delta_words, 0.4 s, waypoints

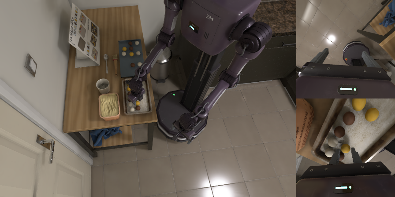R -68 1174 632, 0 100 0, 68 0 73, 36. L 201 1103 372, 1 100 0, -68 0 73, 110. Base. Camera 2014, 1 87 49, 100 -1 0

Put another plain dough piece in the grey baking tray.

R left 18 up 33 away 74 tipaway 2 cw 4 tipright 1 open 8 L right 1 B500500500
